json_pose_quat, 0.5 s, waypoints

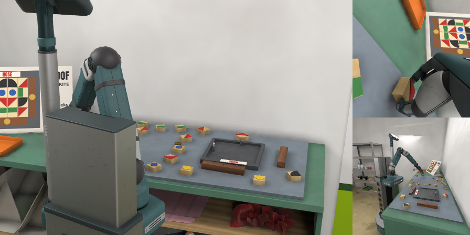R 363 481 38, 47 1 -88, -1 100 0, 22, tips 15 21 124, 15 72 125, 6 44 66. Base. Camera -1081 -833 821, 82 47 -33, 51 -86 2
{"arm": {"position": [0.363, 0.481, 0.038], "rotation": [0.240, -0.004, 0.971, 0.003], "gripper": 0.022, "thumb": [0.015, 0.021, 0.124], "index": [0.015, 0.072, 0.125], "middle": [0.006, 0.044, 0.066]}, "base": [0.000, 0.000, 0.000]}

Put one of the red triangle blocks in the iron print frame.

{"arm": {"position": [0.402, 0.378, 0.095], "rotation": [0.240, 0.077, 0.968, -0.019], "gripper": 0.006, "thumb": [0.016, 0.032, 0.122], "index": [0.016, 0.061, 0.123], "middle": [0.006, 0.045, 0.063]}}
